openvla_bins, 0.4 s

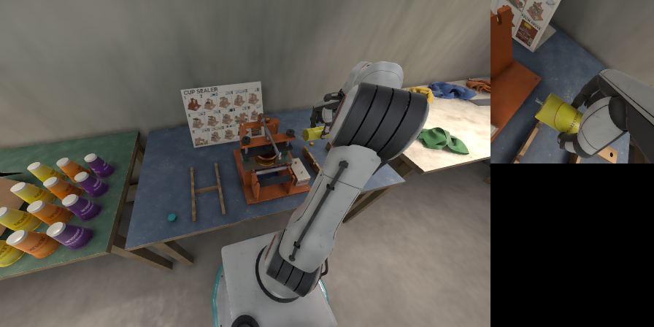R 357 -154 798, 5 79 61, -23 -59 78, 32, tips 21 30 176, 22 103 178, 9 64 89, -14 61 80, -31 59 72. Base. Head -15 50. Camera 658, 0 -64 -77

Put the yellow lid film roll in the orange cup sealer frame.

81 81 100 106 131 124 31 128 128 128 128 128 128 128 128 128 128 128 128 128 128 128 128 128 128 128 128
